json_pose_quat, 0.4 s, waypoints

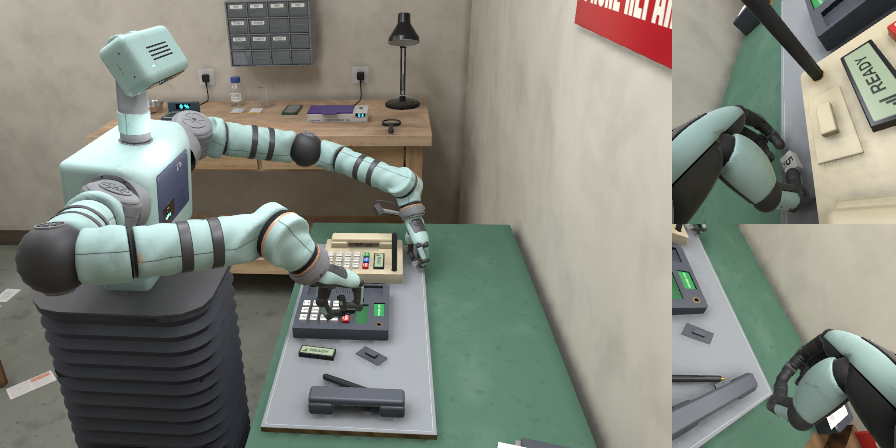R 495 -361 214, 0 0 -100, 91 42 0, 0, tips 15 33 90, 16 42 91, 6 37 57. L 631 163 20, 0 0 -100, -45 90 0, 16, tips 14 -20 90, 15 -59 92, 6 -37 62. Base. Camera 578 -1141 756, -10 90 -43, 99 10 -3
{"right": {"position": [0.495, -0.361, 0.214], "rotation": [0.001, 0.537, 0.844, 0.002], "gripper": 0.000, "thumb": [0.015, 0.033, 0.090], "index": [0.016, 0.042, 0.091], "middle": [0.006, 0.037, 0.057]}, "left": {"position": [0.631, 0.163, 0.020], "rotation": [0.001, 0.229, -0.973, 0.000], "gripper": 0.016, "thumb": [0.014, -0.020, 0.090], "index": [0.015, -0.059, 0.092], "middle": [0.006, -0.037, 0.062]}, "base": [0.000, 0.000, 0.000]}

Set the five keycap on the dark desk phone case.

{"right": {"rotation": [0.001, 0.537, 0.844, 0.001], "thumb": [0.015, 0.035, 0.089], "index": [0.017, 0.040, 0.090]}, "left": {"position": [0.632, 0.163, 0.019], "gripper": 0.009, "thumb": [0.014, -0.025, 0.090], "index": [0.015, -0.053, 0.091], "middle": [0.006, -0.037, 0.061]}}
